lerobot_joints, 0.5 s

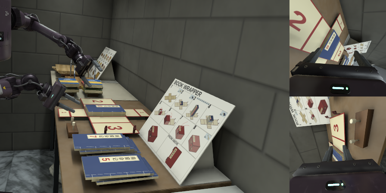R joints 12 40 -71 124 47 -46 -71, 454 -46 105, 85 24 -47, -45 -13 -88, 32. L joints 100 96 -121 123 -18 0 -15, 498 280 179, 68 -46 -57, 48 -32 82, 110. Torso joints 742. Base. Camera 650 -1186 457, 9 97 -24, 99 -6 11
{"right_j1.pos": 12.0, "right_j2.pos": 40.1, "right_j3.pos": -71.2, "right_j4.pos": 124.1, "right_j5.pos": 46.9, "right_j6.pos": -46.1, "right_j7.pos": -71.1, "right_grip.pos": 29, "left_j1.pos": 100.1, "left_j2.pos": 96.3, "left_j3.pos": -121.1, "left_j4.pos": 123.4, "left_j5.pos": -18.4, "left_j6.pos": -0.4, "left_j7.pos": -14.8, "left_grip.pos": 100, "t1.pos": 741.6, "forward.pos": 0.0, "left.pos": 0.0, "turn_left.pos": 0.0}

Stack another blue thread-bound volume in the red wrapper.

{"right_j1.pos": 8.3, "right_j2.pos": 68.6, "right_j3.pos": -64.5, "right_j4.pos": 129.5, "right_j5.pos": 33.4, "right_j6.pos": -33.6, "right_j7.pos": -45.0, "right_grip.pos": 29, "left_j1.pos": 100.1, "left_j2.pos": 96.3, "left_j3.pos": -121.1, "left_j4.pos": 123.4, "left_j5.pos": -18.4, "left_j6.pos": -0.3, "left_j7.pos": -14.8, "left_grip.pos": 100, "t1.pos": 741.4, "forward.pos": -0.1, "left.pos": -0.1, "turn_left.pos": 0.0}
